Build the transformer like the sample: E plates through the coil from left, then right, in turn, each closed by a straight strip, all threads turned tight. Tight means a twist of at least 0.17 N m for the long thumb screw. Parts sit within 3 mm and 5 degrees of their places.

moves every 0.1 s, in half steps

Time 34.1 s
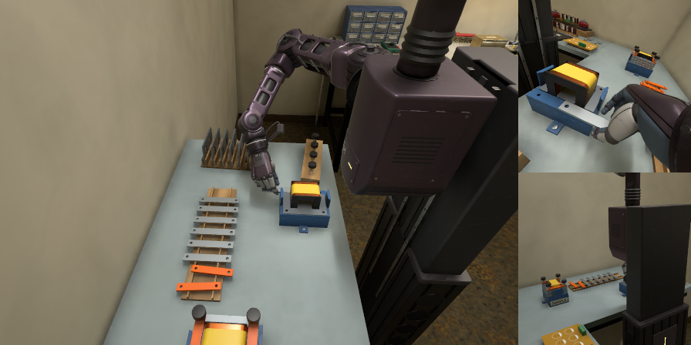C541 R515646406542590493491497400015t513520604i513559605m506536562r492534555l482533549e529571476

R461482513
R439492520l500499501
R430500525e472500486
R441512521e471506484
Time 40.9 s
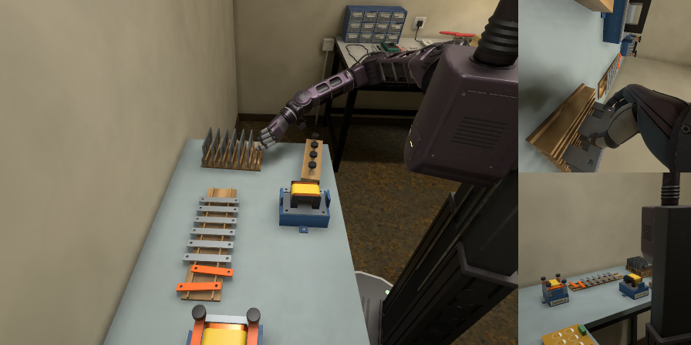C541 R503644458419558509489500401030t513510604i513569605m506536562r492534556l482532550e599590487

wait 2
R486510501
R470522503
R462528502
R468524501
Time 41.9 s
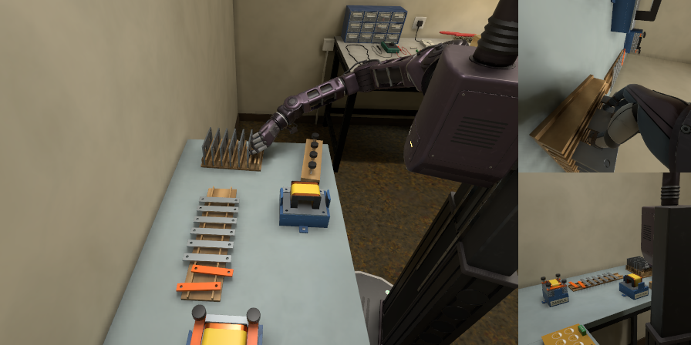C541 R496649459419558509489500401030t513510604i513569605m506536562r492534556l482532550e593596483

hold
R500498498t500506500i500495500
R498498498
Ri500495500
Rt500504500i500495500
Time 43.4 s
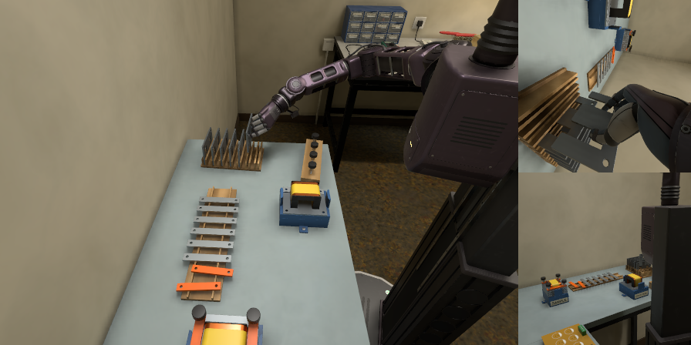C541 R496630459419558509489500401021t514516604i514563606m506537556r492533550l482533546e594585488

R502408496
R502430498
R500458498m500501498r500501498l500501498
hold
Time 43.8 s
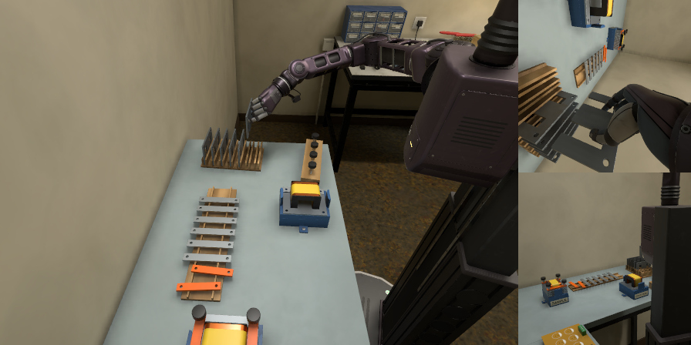C541 R496618459419558509489500401021t514516604i514563606m506537553r492534548l482535543e595577491

hold
hold
Rt499516497r500501500
R507498491497506494500
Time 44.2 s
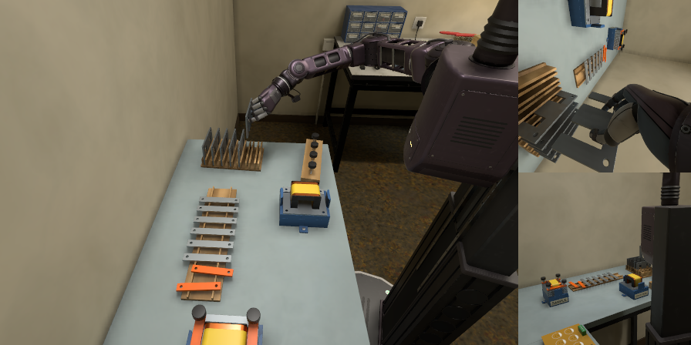C541 R496618459419558509489500401022t514516604i514563606m506538553r492535547l482535543e595577491

R516500480496518482500e495456507
R523500471495528472500e487426507
R529500467493532467500t500516497r499501499e480418504
R531502467488532465500
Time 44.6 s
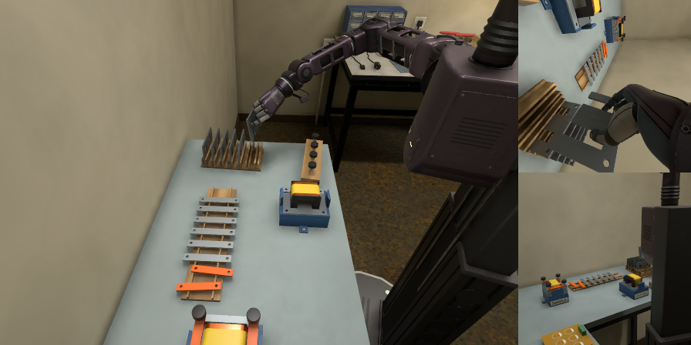C541 R500620454434572520471500404022t513516604i514563606m506538553r491536547l482535543e593566492

R533504464486538463500
R534504462482544460500
R536504460478548458500
R538506460474548458500
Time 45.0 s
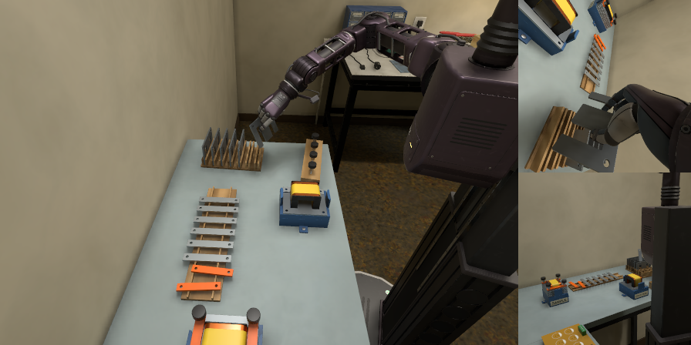C541 R508622448463589524445499417022t513516605i514563606m506538553r491536547l482535543e590562491

R540508462470548461500e496522496
R538508464466548463500
R540508464462548466500
R540508464462548468500
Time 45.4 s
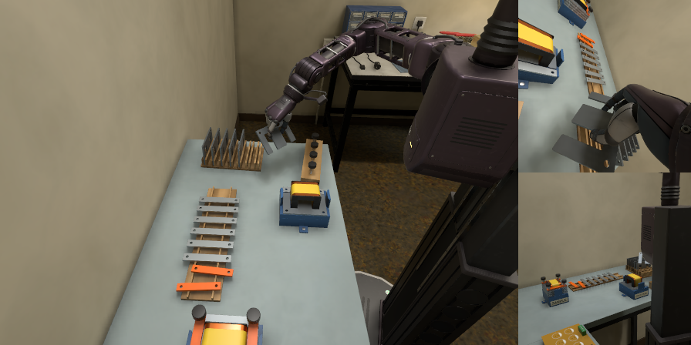C541 R517624441492599509421499439022t513516605i513563606m506538553r491536547l482535542e589566491

R540510464459546472500
R543510465457546476500t502516496i501484496
R543510465456548480500
R545512467454548483500
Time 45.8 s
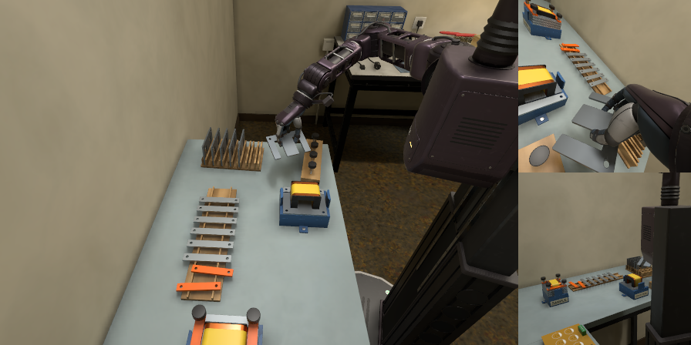C541 R525626433506598480405500468022t513516604i513563605m506538553r491536547l482535542e594569492

R545512465452546487500
R545514465451546491500
R541520466455542495500
R537530466461536496500
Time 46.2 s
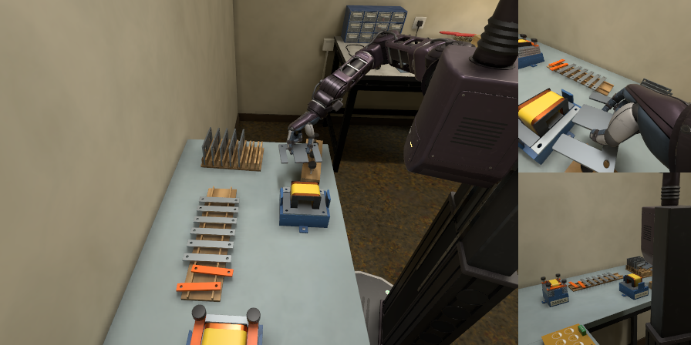C541 R533629427502588453400499494022t513516604i513563605m506538553r491536547l482535542e604575492

R524550463474524499500
R510568461488514499500
R500570458
R498558460500502500500
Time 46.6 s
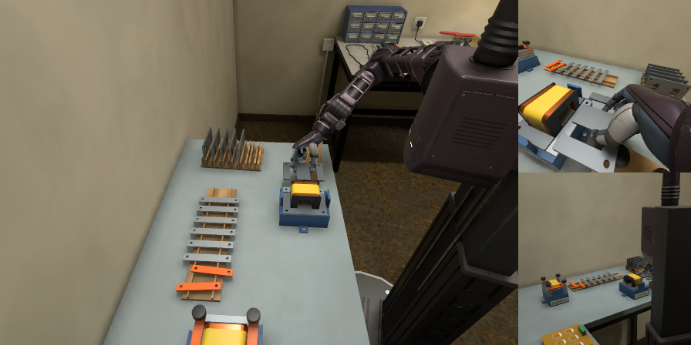C541 R535642418497582443400500506022t513516604i513563605m506538553r491536547l482535542e605587489

R499534470
R500514484
hold
hold
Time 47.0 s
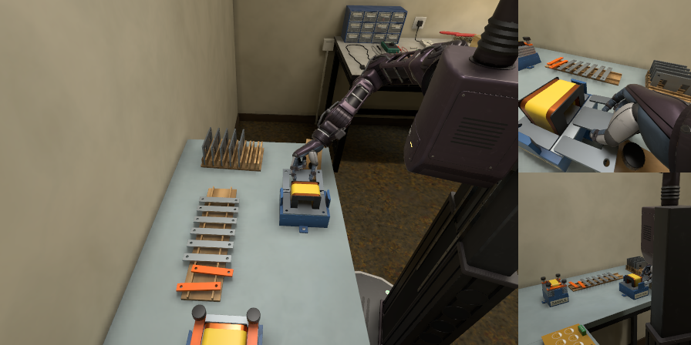C541 R535645416496582443400500507022t513516604i512563605m506538553r491536547l482535542e604592487

hold
hold
hold
R500500498488498503500
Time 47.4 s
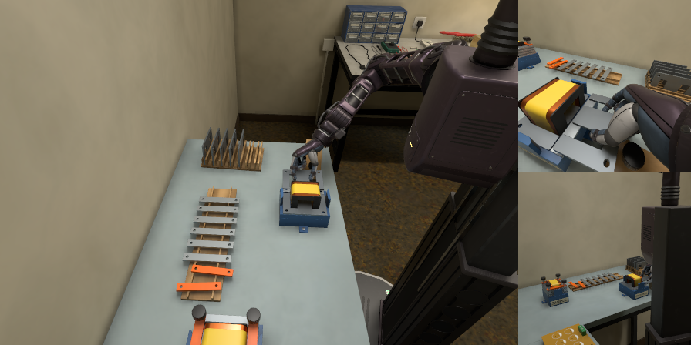C541 R535645415496582442400500506022t513516604i512563605m506538553r491536547l482535542e604592487

R502504496481498506500
R501504490481500506500
R500502480488500503500
R499500470e489514493
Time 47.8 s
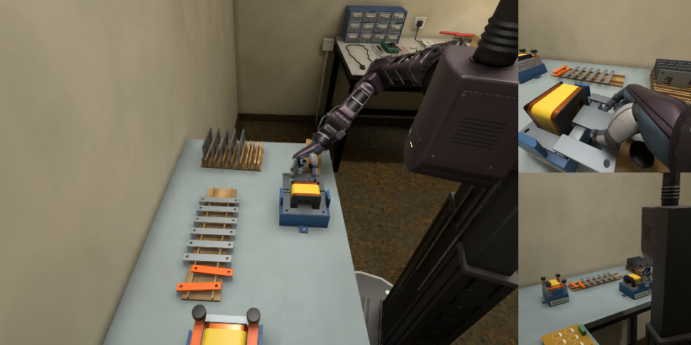C541 R535646413494574433400498506022t513516604i512563605m506538553r491536547l482535542e606594487

R498500464
R498498460
R498498460t501512498i501488498
R499498472t500504500i500496500
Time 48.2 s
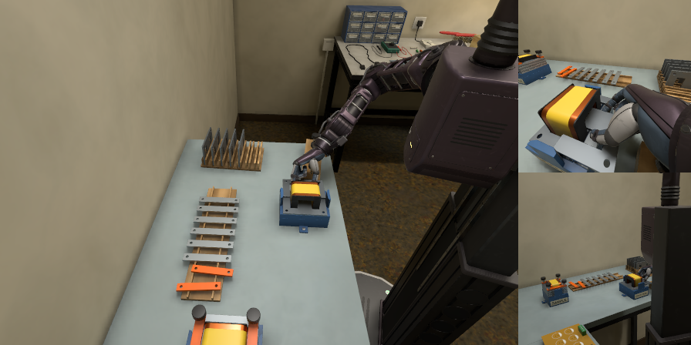C541 R535646405494574433400498506022t513515604i512563605m506538553r491536547l482535542e602598484

R501500486t500499500i500501500
Rt500497500i500503500
R500500498t501495500i501505500
Rt500495500m500499504r500499503l500499503
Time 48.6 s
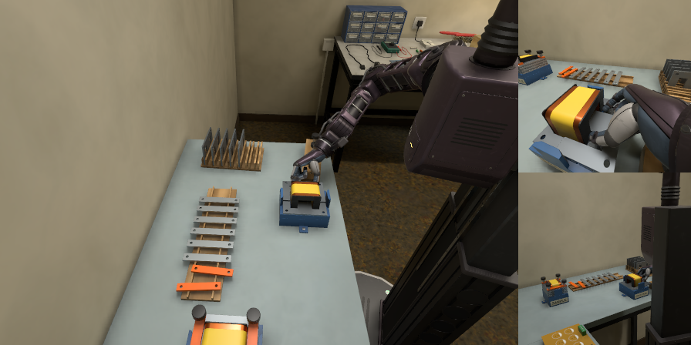C541 R535646405494574433400498506028t513512604i512568606m506538553r491536547l482535543e602599484

Rt500497500m500500505
Rm500500505r500499506l501499505
Rm500500505l501499502
Rm500500504l500500501
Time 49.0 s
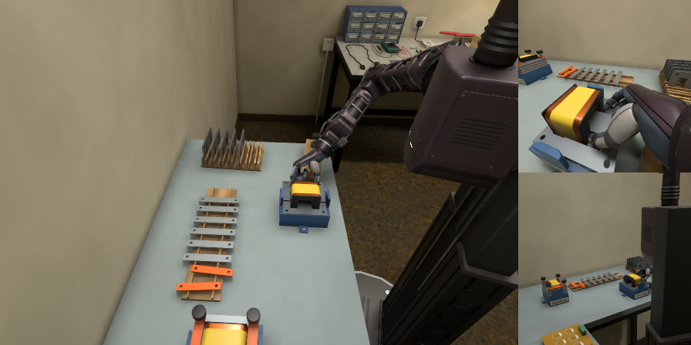C541 R535646405494574433400498506031t513510604i513569606m506537560r491534553l482533547e602599484

Rm500500503r500500502l500500501
hold
R500498498502500500500l500500501
R498486500514500497500m500500501r500500501l500500501
R498474504523500494500
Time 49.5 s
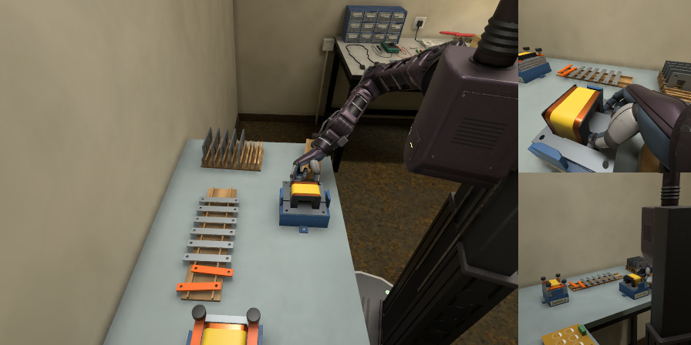C541 R535644405495578437400499506031t513510604i513569606m506537562r491534555l481533549e601599484

R500474518519500494500r500499501l501500501
R502484536510500497500
R504496554
R504504560l500500501
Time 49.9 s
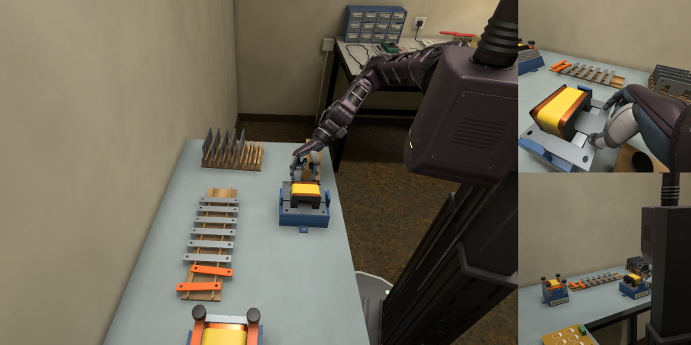C541 R535642412497582443400500506031t513510604i513569606m506537562r491534556l482533549e601592487

R503516548
R501524528
R500526504
R498522484
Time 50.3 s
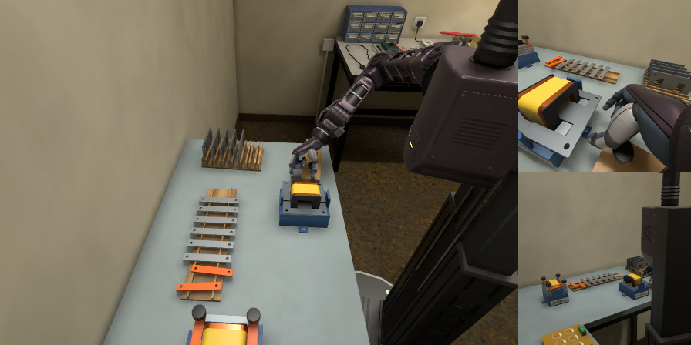C541 R535646418497582443400500506031t513510604i513569606m506537562r491534556l482533550e605590488

R499512472
R499504468
R499500466
R497498466
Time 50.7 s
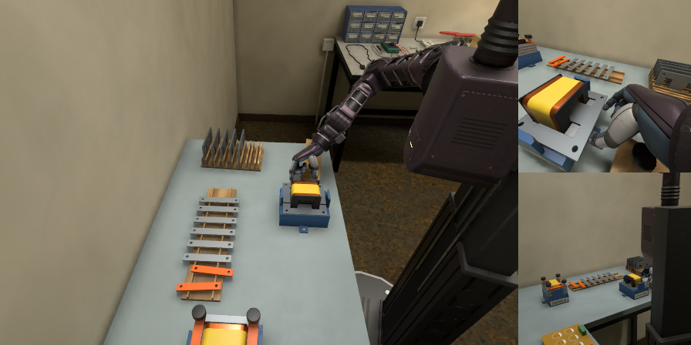C541 R535647412497582443400500506031t513510604i513569606m506537562r491534556l482533550e603595486

R497500470i500499500
R500500478t500501500e489508493
R501500486e492502497
R500498496
